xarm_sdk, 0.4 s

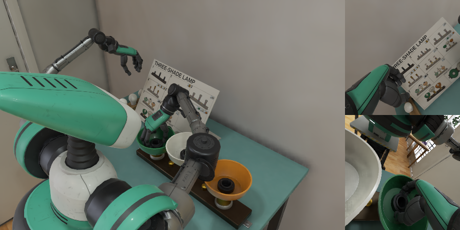R 417 158 94, 0 0 -100, -93 36 0, 48, tips 15 15 124, 24 78 125, 6 78 125, -9 40 64, -21 39 57. L 538 430 273, 15 -3 -99, -96 25 -15, 27, tips 15 -25 125, 21 -68 125, 4 -67 125, -13 -68 122, -27 -71 109. Base. Camera -137 -504 823, 57 59 -57, 71 -70 -1
right.set_servo_cartesian([416.6, 158.0, 94.1, -179.9, 0.1, -110.9])
right.set_gripper_position(425)
right.move_thumb(14.9, 15.3, 124.3)
right.move_index(23.8, 78.3, 125.3)
right.move_middle(6.1, 78.4, 125.2)
right.move_ring(-9.5, 40.3, 63.5)
right.move_little(-21.1, 39.3, 56.6)
left.set_servo_cartesian([538.4, 429.9, 272.9, -171.5, 0.4, -104.8])
left.set_gripper_position(241)
left.move_thumb(15.2, -25.4, 124.5)
left.move_index(20.8, -67.9, 125.4)
left.move_middle(4.0, -67.4, 125.2)
left.move_ring(-12.6, -68.3, 121.8)
left.move_little(-27.3, -70.7, 109.1)
base.move(0.0, 0.0, 0.0)

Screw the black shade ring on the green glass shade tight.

right.set_servo_cartesian([416.8, 158.5, 93.4, -179.5, -0.1, -152.5])
right.set_gripper_position(291)
right.move_thumb(16.0, 34.6, 120.5)
right.move_index(22.7, 67.4, 123.4)
right.move_middle(6.0, 65.5, 122.3)
right.move_ring(-10.4, 40.3, 58.9)
right.move_little(-20.8, 39.7, 53.5)
left.set_servo_cartesian([538.5, 429.7, 273.0, -171.5, 0.4, -104.8])
left.set_gripper_position(240)
left.move_thumb(15.3, -25.3, 124.4)
left.move_index(20.8, -68.6, 125.4)
left.move_middle(3.5, -67.5, 125.4)
left.move_ring(-12.6, -68.9, 121.6)
left.move_little(-27.3, -70.5, 109.1)
